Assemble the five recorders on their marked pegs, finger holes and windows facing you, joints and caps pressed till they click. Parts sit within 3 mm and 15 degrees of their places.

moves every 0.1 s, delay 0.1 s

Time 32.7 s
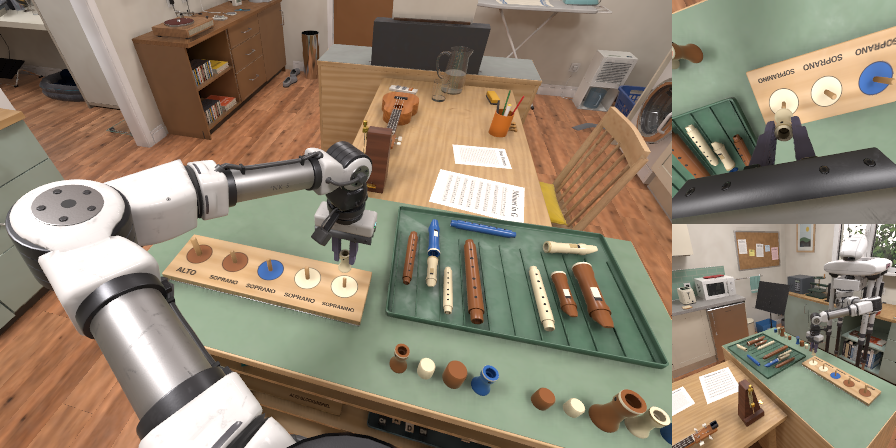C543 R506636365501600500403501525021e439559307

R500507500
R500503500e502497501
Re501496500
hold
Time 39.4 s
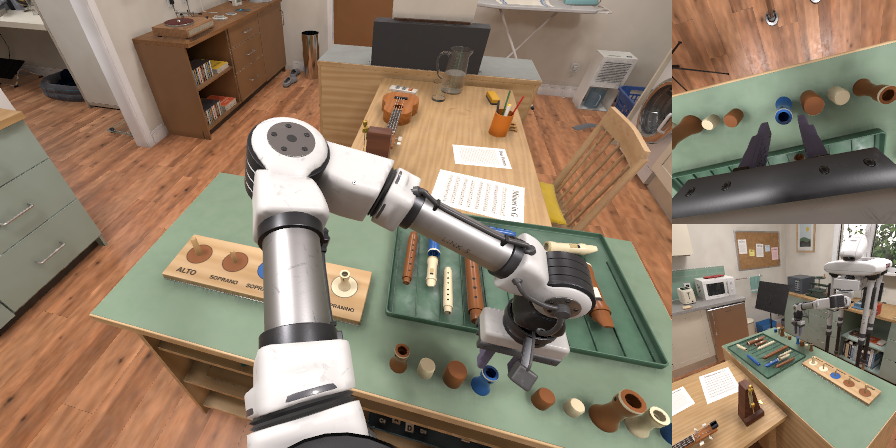C543 R571641312501600500403501524038e487554333

R501518500
R501518500
R500516500
R499513500
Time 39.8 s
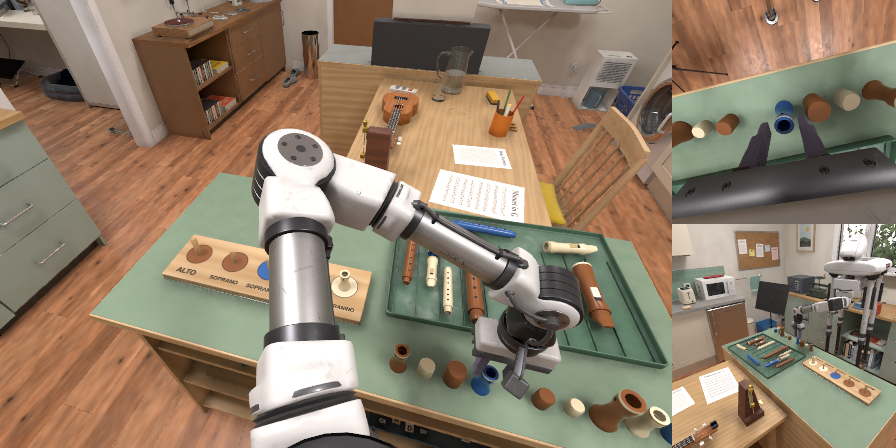C543 R571649312501600500403501525038e489559334

R500508500
hold
R500501500
R500500500500501500462
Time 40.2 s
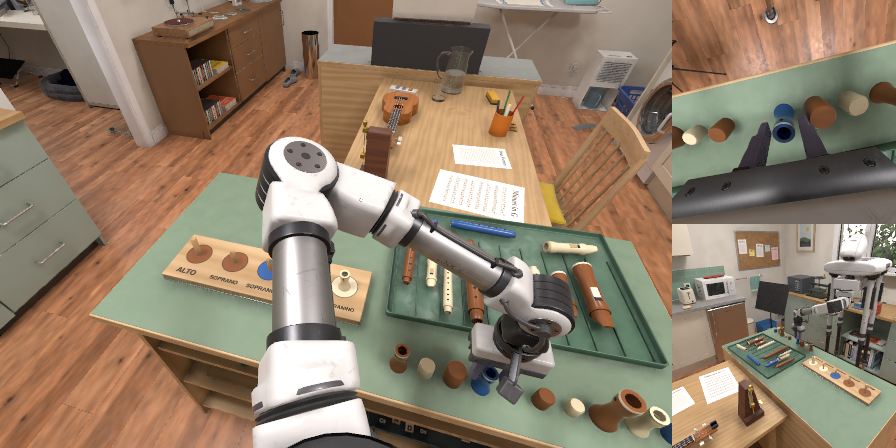C543 R571652312501600500403501524038e489561335

Re503495499
R500500500500500500500
hold
hold
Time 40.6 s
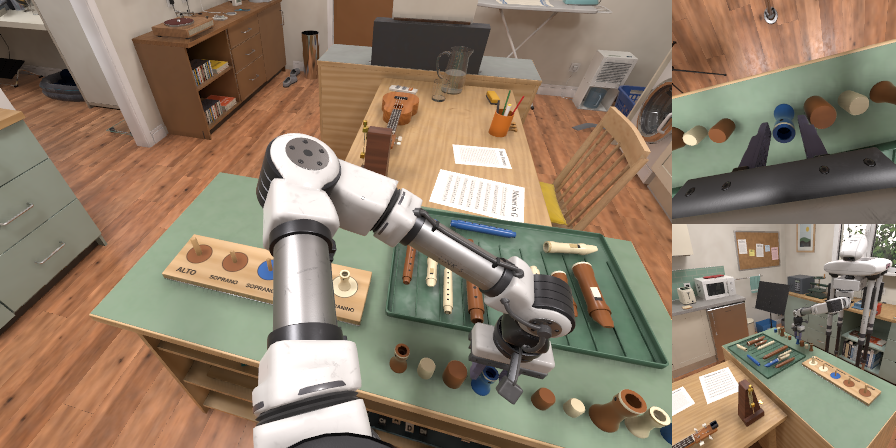C543 R571652312501600500403501525038e490559334

hold
hold
hold
hold
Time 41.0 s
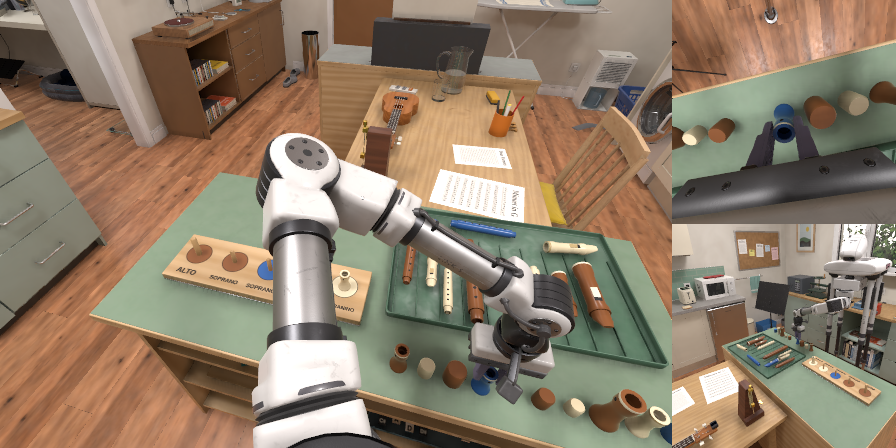C543 R571652312501600500403501525026e490559334

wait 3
R500491500
R500480500
R498468501
R495460502
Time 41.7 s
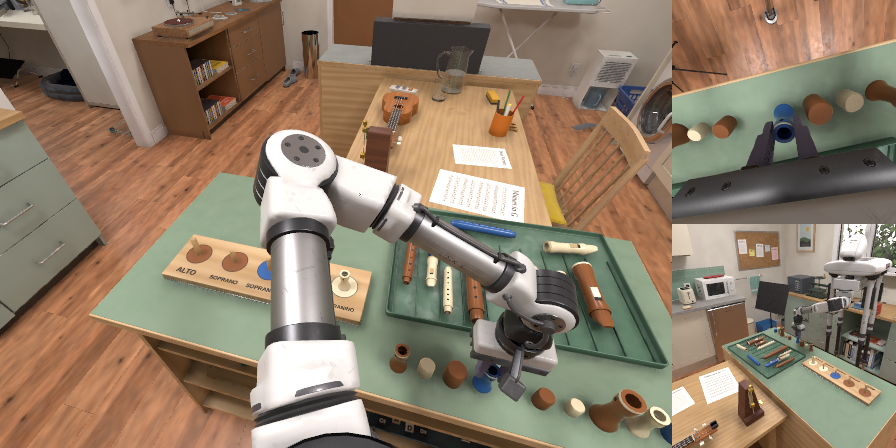C543 R571646312501600500403501525026e487555333

R486456508
R476458515e462493488
R465466521e452501485
R458476526
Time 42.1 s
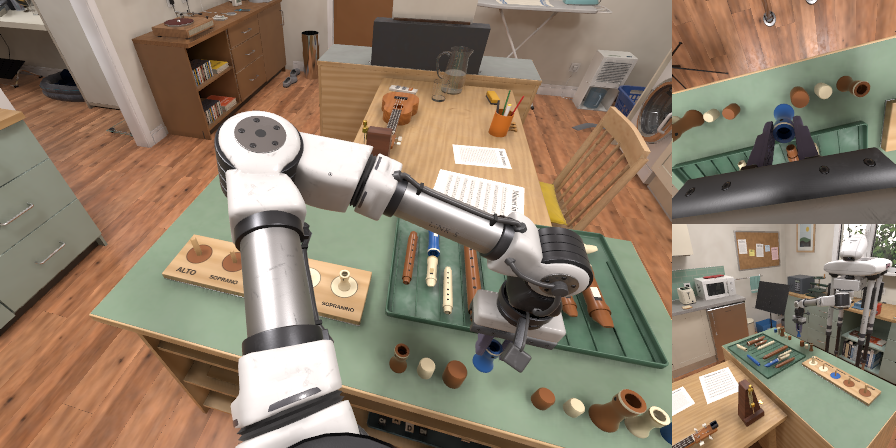C543 R561627318502600500403501525026e472551328

R454485528
R453490529
R453494529e457502473
R453496529e462502472
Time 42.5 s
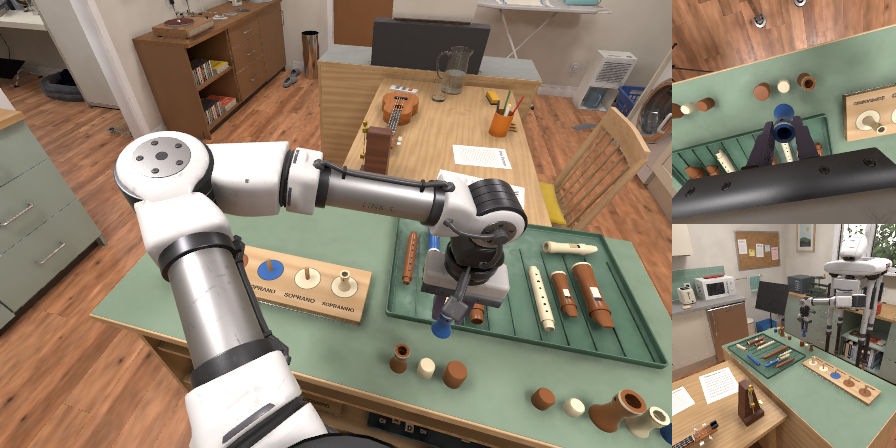C543 R544622328502600500403502525026e451552317

R452496529e465502471
R452496529
R452496530
R453496530
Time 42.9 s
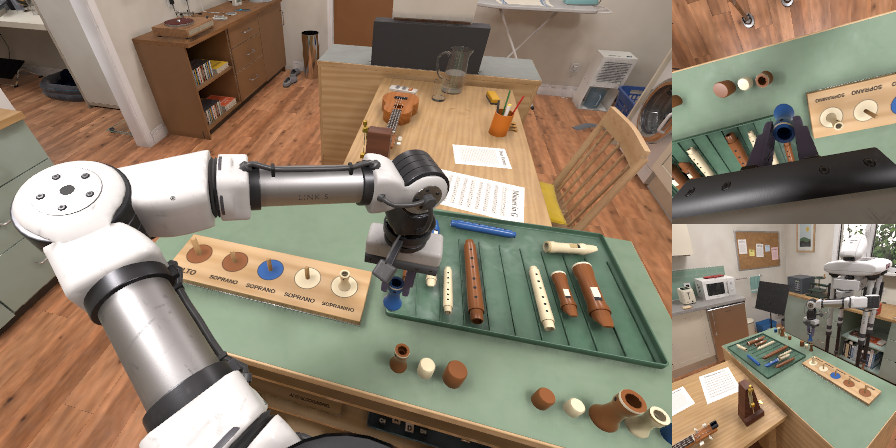C543 R523620340502600500403502525026e438554304

R452496529e481504478
R452496529e484500479
R452496529
R453496529
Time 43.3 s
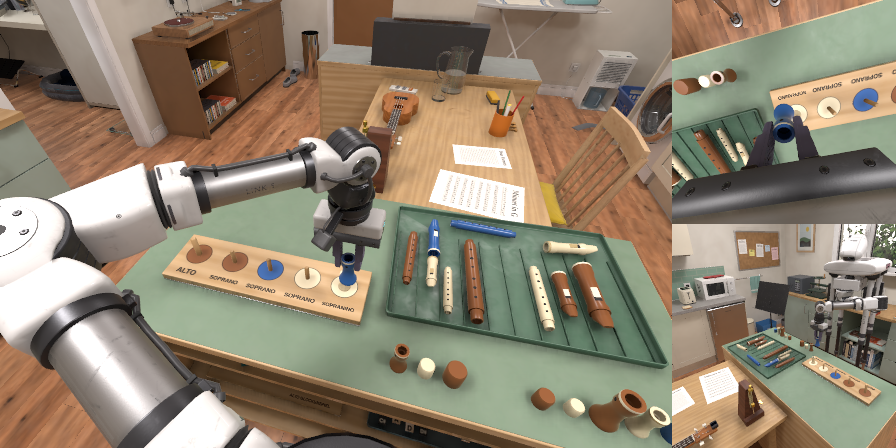C543 R502618353502600500403502525026e430556295

R453496529
R453497529e494503492
R452500529e496502494
R453503529e498504498
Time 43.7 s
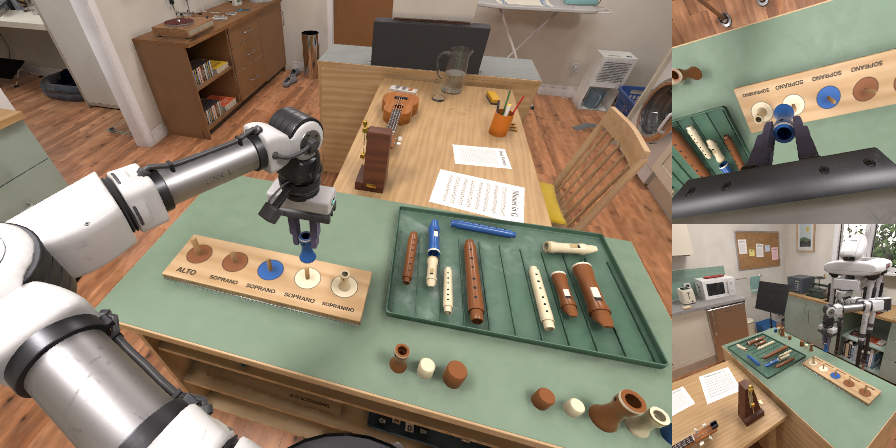C543 R482617365502600500403502525026e427559292

R455512528
R460521525
R474528517
R488529509
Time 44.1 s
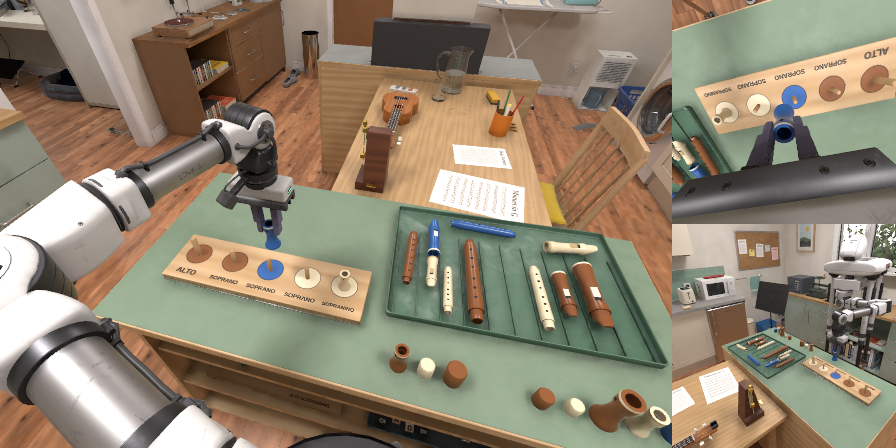C543 R463623376501600500403501525026e427565293

R497524503e500508502
R500515500e500504501
R500507500
R500503500
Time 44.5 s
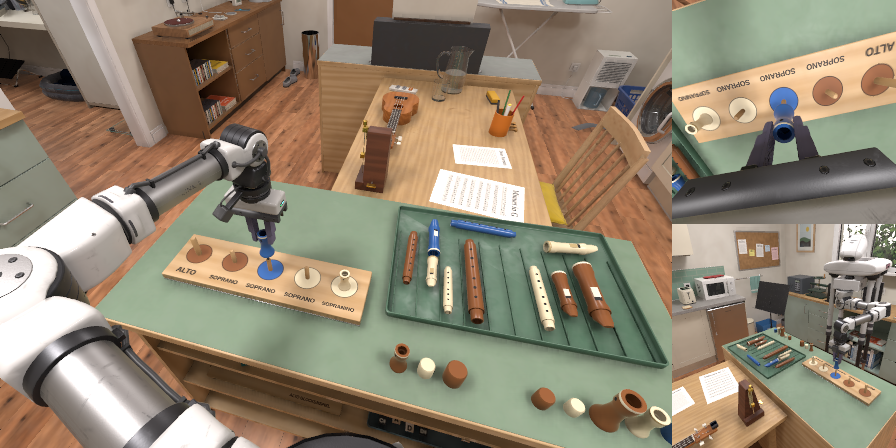C543 R461632377501600501403501525026e426568293

hold
hold
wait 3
R500504499500501500500
R500508498
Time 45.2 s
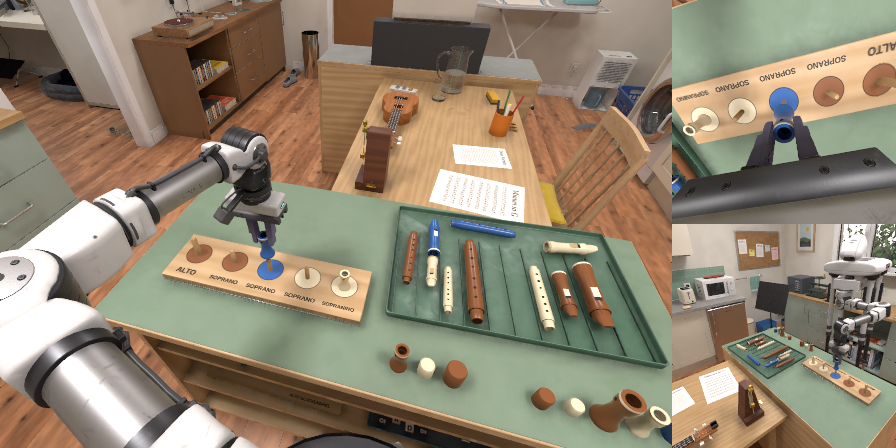C543 R461632377501600501403501525026e426568293

R500509499
R500509500
R500509500
R500508500
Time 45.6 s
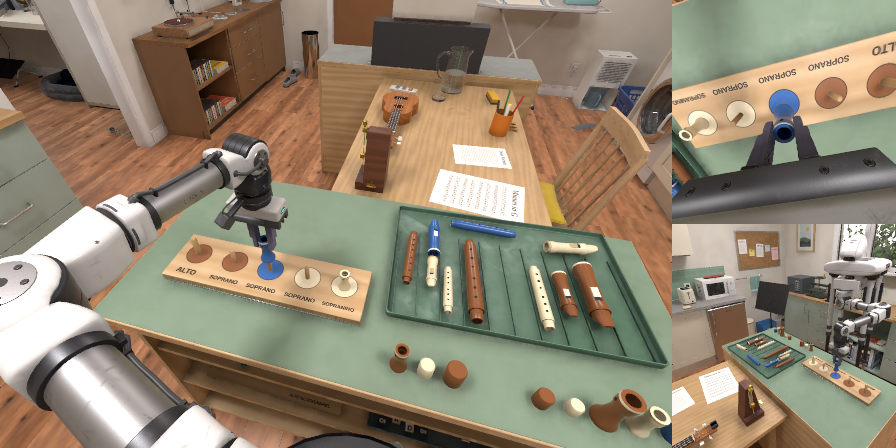C543 R461636377501600501403501526026e426570293

R500505500
hold
hold
hold
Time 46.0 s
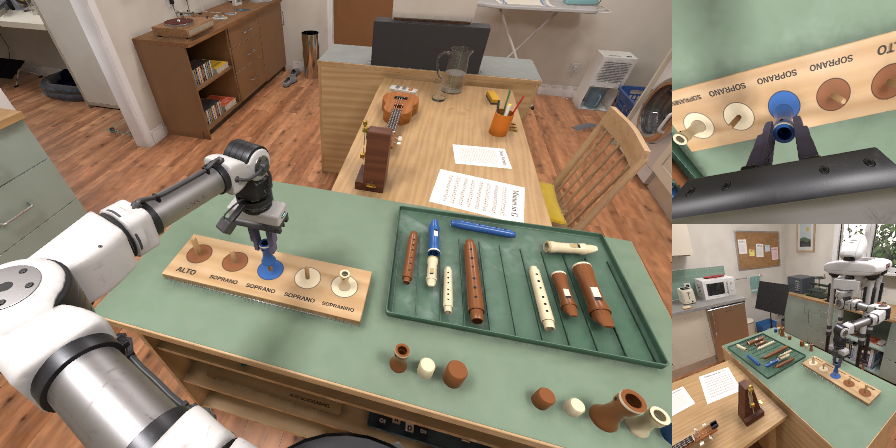C543 R461638377501600501403501526026e426571293

R500507500
R500514500
R500518500e500505500
R500517500e501504502
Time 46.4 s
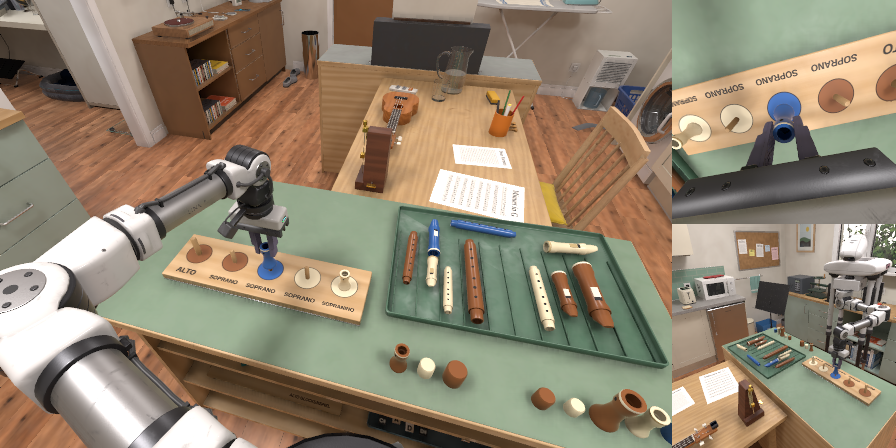C543 R461643377501600501403501526026e426573293

R500511500e500504500
R500506500e500503500
Re500501500
hold
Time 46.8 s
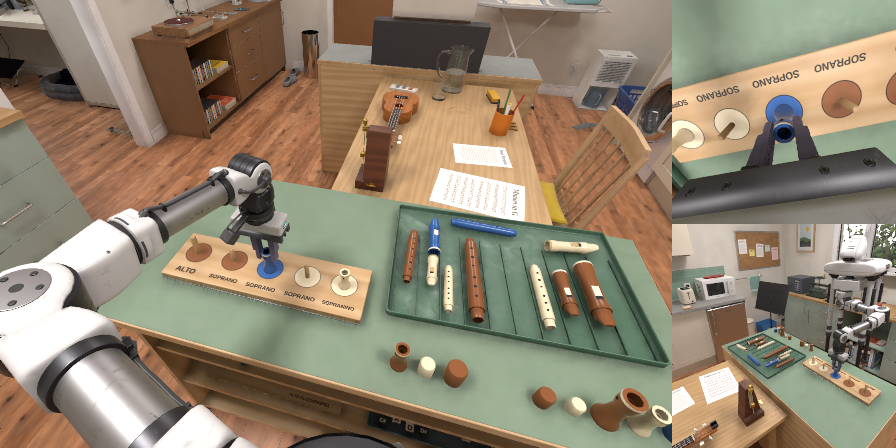C543 R461645377501600501403501526026e426573294

hold
hold
R500500500500500500519
hold
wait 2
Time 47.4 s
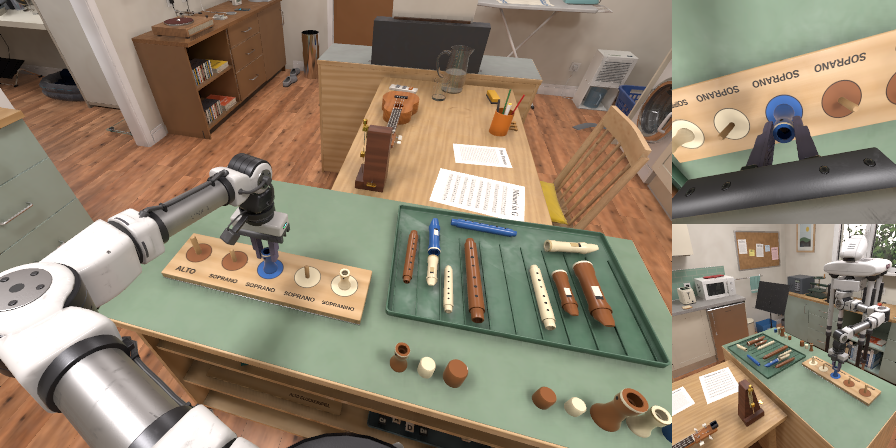C543 R461645377501600501403501526032e426573294

hold
hold
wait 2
R500491500
R502481499500501500503
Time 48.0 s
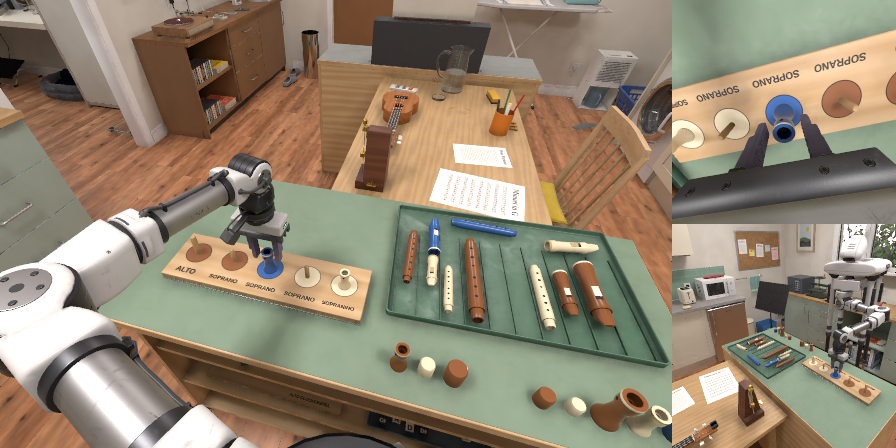C543 R461645377501600501403501526045e426573294

R510472495500502500500
R520470489500503500500
R533474483500506500500e502483500
R543482479500510500500e504485503
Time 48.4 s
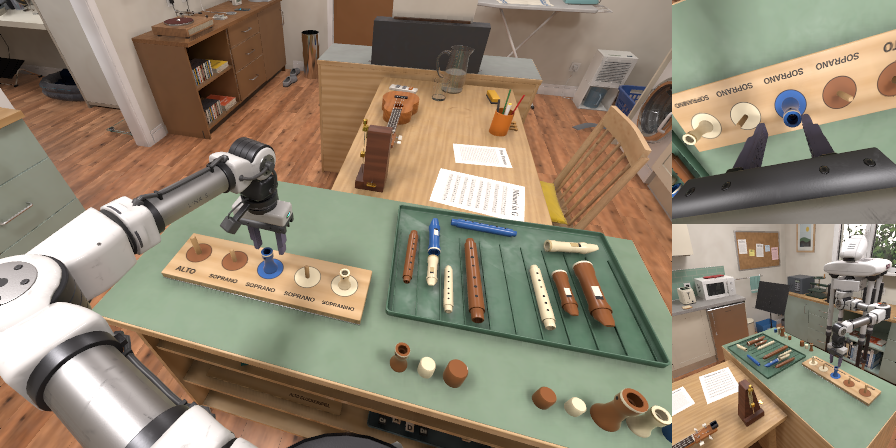C543 R467633374501600501404501529048e426567293

R549488476500512500500e505488505
R550493475500513500500e507494509
R550496475499514500500e508497512
R550497475499515500500e511496515
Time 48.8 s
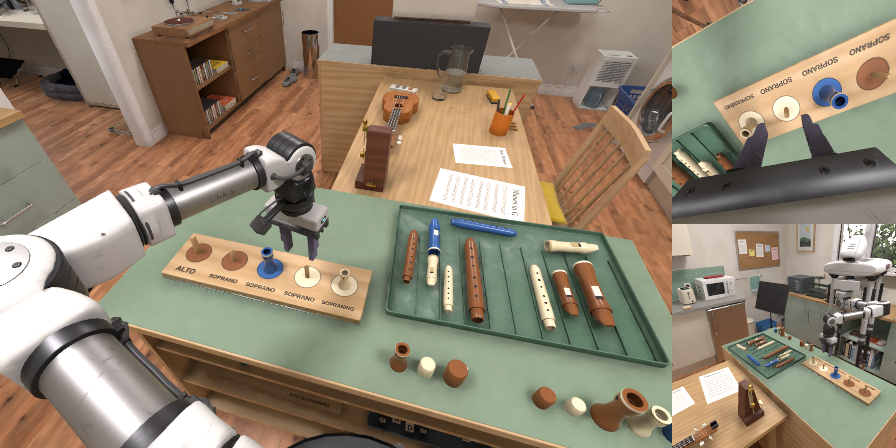C543 R488628364501600501411500546048e429563296

R550497475500515500500e513496517
R550497475500516500500e515498519
R550497475499517499500e519497522
R550498475499518499500
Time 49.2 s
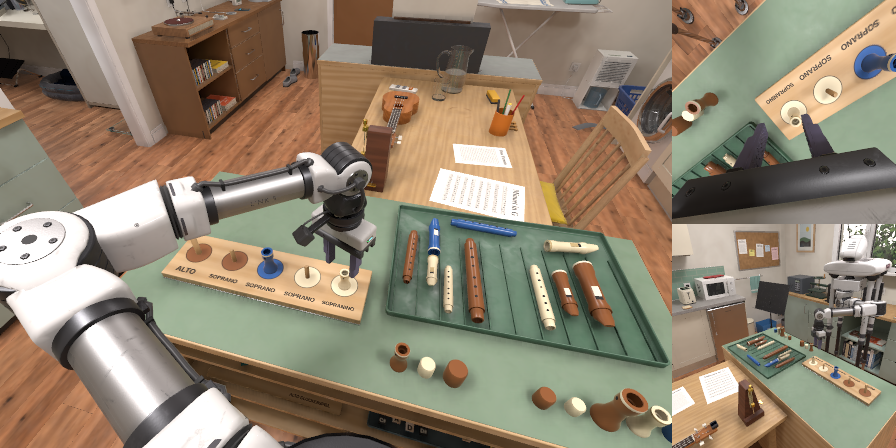C543 R510627353500600501424500565048e435562304

R550497475500519500500
R550497475500519500500
R550497475500519500500e531498527
R550498475500519500500e536496527
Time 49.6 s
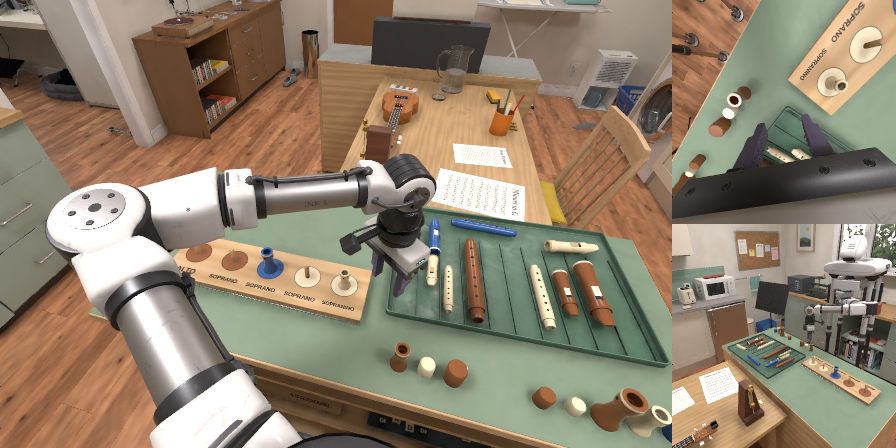C543 R532626343501600500445500584048e447561316

R550497475500519500500e538496526
R550497475499519499500e542499525
R550497475499519499500
R550497475500519500500
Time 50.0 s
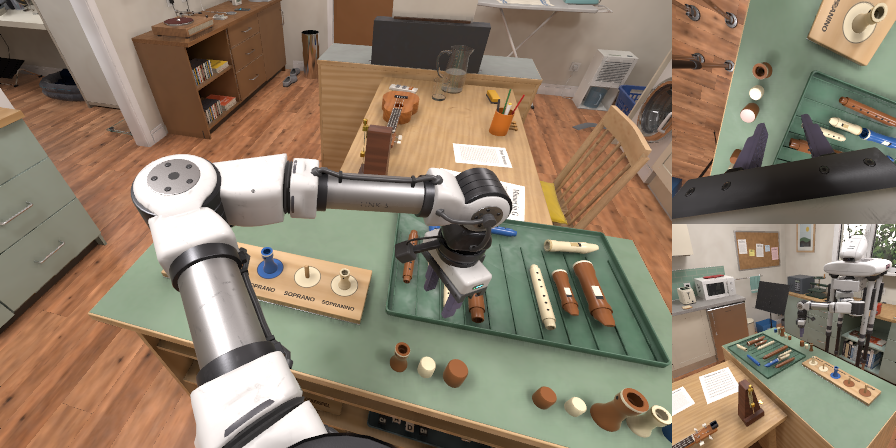C543 R553625332501600500471500596048e465560327

R550497475500519500500e551500519
R550497474500518500500e553500516
R550497475500518499500e553500512
R550497475500517499500e555500508
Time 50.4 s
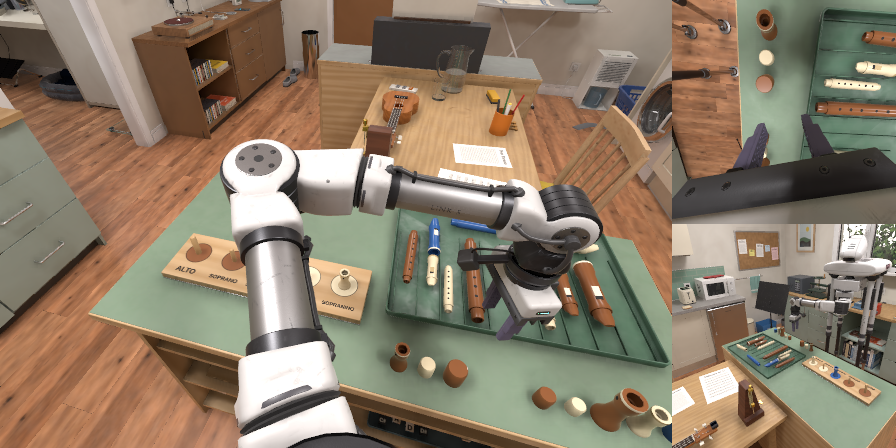C543 R575624321500600500498500600048e488561334

R550498475500516500500e557499504
R550498475500515500500e556501501
R550498475500514499500e555501497
R550500475500513499500e554503494
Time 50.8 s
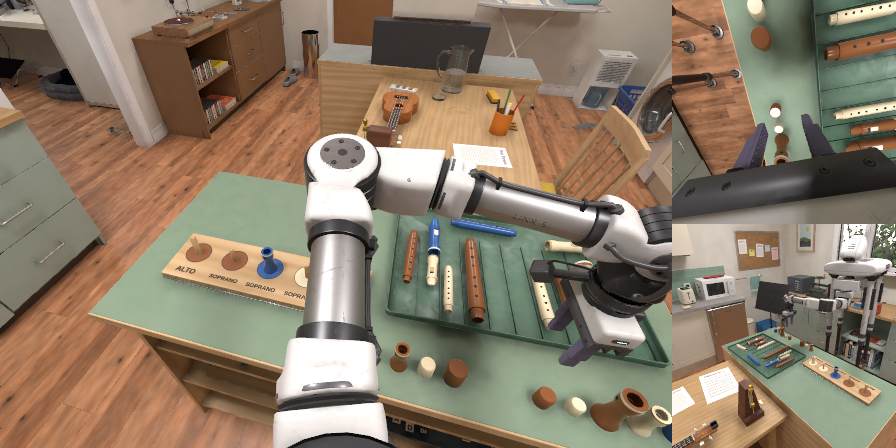C543 R596622310500600500522500598048e512560335

R550504475500512499500e553506491
R547508476500511500500e551507488
R536515482500508500500
R523520489500505499500
